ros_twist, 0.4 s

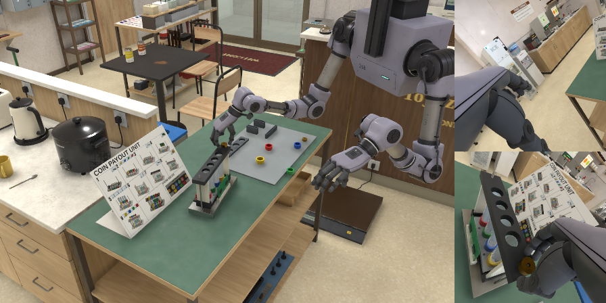R 559 -315 204, -1 -1 -100, 100 -6 -1, 36, tips 15 21 124, 23 72 125, 5 72 125, -11 40 66, -27 37 59. L 470 294 367, 33 -4 -94, -94 -3 -33, 96, tips 15 12 123, 26 -105 124, 5 -106 125, -16 -106 122, -40 -102 103. Base. Camera 1145 1071 1116, -34 -78 -53, -91 41 -3

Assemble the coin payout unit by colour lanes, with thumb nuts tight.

right_twist: {linear: {x: 0.000, y: -0.001, z: 0.001}, angular: {x: -0.01, y: 0.01, z: 1.89}}
right_gripper: {position: 0.036}
right_thumb: {thumb_x: 0.000, thumb_y: 0.000, thumb_z: 0.000}
right_index: {index_x: 0.000, index_y: 0.000, index_z: 0.000}
right_middle: {middle_x: 0.000, middle_y: 0.000, middle_z: 0.000}
right_ring: {ring_x: 0.000, ring_y: 0.000, ring_z: 0.000}
right_little: {little_x: 0.000, little_y: 0.000, little_z: 0.000}
left_twist: {linear: {x: 0.000, y: 0.000, z: 0.000}, angular: {x: 0.00, y: 0.00, z: 0.00}}
left_gripper: {position: 0.096}
left_thumb: {thumb_x: 0.000, thumb_y: 0.000, thumb_z: 0.000}
left_index: {index_x: 0.000, index_y: 0.000, index_z: 0.000}
left_middle: {middle_x: 0.000, middle_y: 0.000, middle_z: 0.000}
left_ring: {ring_x: 0.000, ring_y: 0.000, ring_z: 0.000}
left_little: {little_x: 0.000, little_y: 0.000, little_z: 0.000}
cmd_vel: {linear: {x: 0.000, y: 0.000}, angular: {z: 0.000}}
